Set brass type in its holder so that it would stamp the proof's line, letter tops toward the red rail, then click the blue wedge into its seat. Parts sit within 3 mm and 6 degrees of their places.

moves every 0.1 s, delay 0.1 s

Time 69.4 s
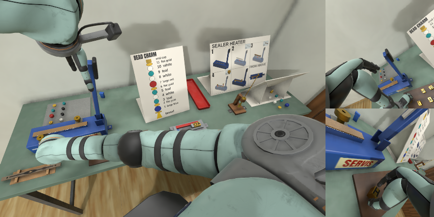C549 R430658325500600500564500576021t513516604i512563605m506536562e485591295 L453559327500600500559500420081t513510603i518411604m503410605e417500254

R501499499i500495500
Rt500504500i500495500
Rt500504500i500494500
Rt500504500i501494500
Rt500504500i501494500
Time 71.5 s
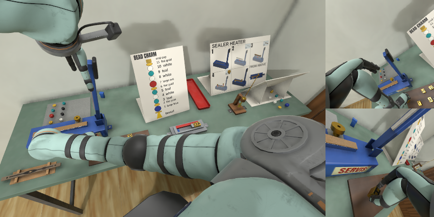C549 R430650325500600500565500576009t513523604i513552605m506537553e488595295 L453559327500600500559500420081t513510603i518411604m503410605e417500254

R504493499
hold
hold
R501498500
hold
R502497500501499500500
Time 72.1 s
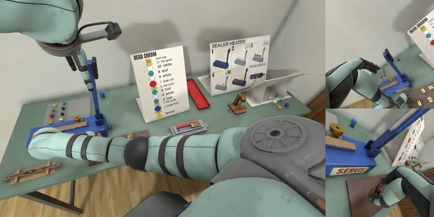C549 R431648326500600500564500577009t513523604i513552605m506537553e489597295 L453559327500600500559500420081t513510603i518411604m503410605e417500254

R505495501501493500500
R509493502500486500500e520515512
R514490504500482500500e528517519
R520490505500482500500e532517521
R528493507500487499500e534519514
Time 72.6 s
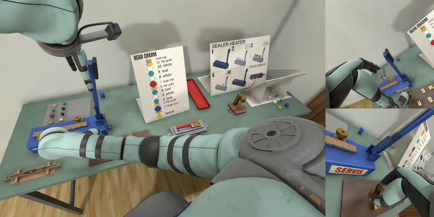C549 R437645328499600501543499590009t513523604i513552605m506537553e501605302 L453559327500600500559500420081t513510603i518411604m503410605e417500254

R535496509500492499500e535523503
R542497511501493499500e541523502
R547496513503491499500
R549496514503490499500
R550497515503489498500e554508513
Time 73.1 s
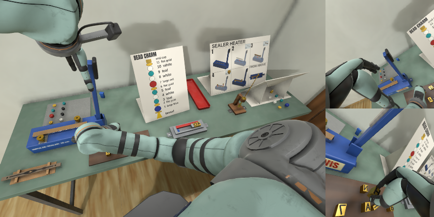C549 R460643335500600504526496597009t513523604i513552605m506537553e527616306 L453559327500600500559500420081t513510603i518411604m503410605e417500254

R550498515503489498500e556503513
R549498514503489499500e559493518
R548497514503490499500e560483523
R549497514503490499500e561474524
R549498514502490499500e562467521
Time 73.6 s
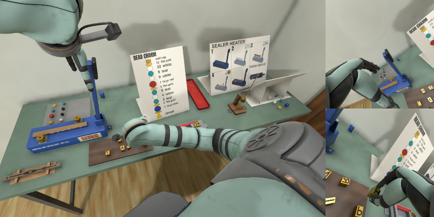C549 R487643343500599510504490599009t513523604i513552605m506537553e560610316 L453559327500600500559500420081t513510603i518411604m503410605e416500254

R549498514502490499500e560460516
R549498514502490500500e559453511
R549498514502490500500e554449506
R549498514503490500500e549445501
R548499513503490501500
